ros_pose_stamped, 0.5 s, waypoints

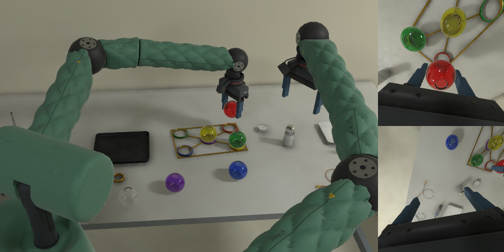R 909 106 292, 0 0 -100, 0 100 0, 110. L 919 403 93, 0 0 -100, 0 100 0, 64. Camera -62 -555 1030, 51 62 -60, 78 -63 0
right_pose: {position: {x: 0.9091, y: 0.1058, z: 0.2919}, orientation: {x: 0.000, y: -1.000, z: 0.001, w: 0.001}}
right_gripper: {position: 0.1100}
left_pose: {position: {x: 0.9186, y: 0.4031, z: 0.0930}, orientation: {x: 0.000, y: -1.000, z: 0.000, w: 0.001}}
left_gripper: {position: 0.0639}

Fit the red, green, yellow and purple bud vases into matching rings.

right_pose: {position: {x: 0.9085, y: 0.1057, z: 0.2915}, orientation: {x: 0.000, y: -1.000, z: 0.001, w: 0.000}}
left_pose: {position: {x: 0.9177, y: 0.4052, z: 0.0811}, orientation: {x: 0.001, y: -1.000, z: 0.000, w: 0.001}}
left_gripper: {position: 0.0530}
